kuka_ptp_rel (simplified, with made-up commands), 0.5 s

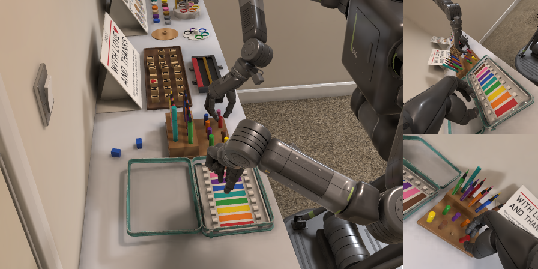R joints 102 35 -126 123 -143 64 -74, 431 -117 60, 0 0 -100, 100 5 0, 14, tips 15 32 124, 24 61 126, 6 61 126, -10 40 66, -22 39 60. L joints 44 53 -29 99 91 -84 -61, 464 263 134, 17 1 -98, -4 100 0, 20, tips 15 -29 125, 24 -64 125, 6 -64 125, -10 -41 66, -21 -39 60. Torso joints 278. Base. Camera 573 1014 851, -6 -79 -61, -100 8 -1

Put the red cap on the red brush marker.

R: PTP_REL {A1 -1.45, A2 -0.35, A3 -0.31, A4 -0.83, A5 -1.52, A6 -0.19, A7 0.62}
R: GRIP(0.0)
R: SET_thumb({thumb_x 0.5, thumb_y 4.3, thumb_z -1.0})
R: SET_index({index_x -0.4, index_y -3.3, index_z -0.3})
R: SET_middle({middle_x 0.0, middle_y -4.3, middle_z -0.3})
R: SET_little({little_x 0.4, little_y 0.5, little_z -1.0})
L: PTP_REL {A1 0.07, A2 -0.01, A3 0.00, A4 -0.01, A5 0.01, A6 -0.04, A7 0.03}
L: GRIP(19.3)
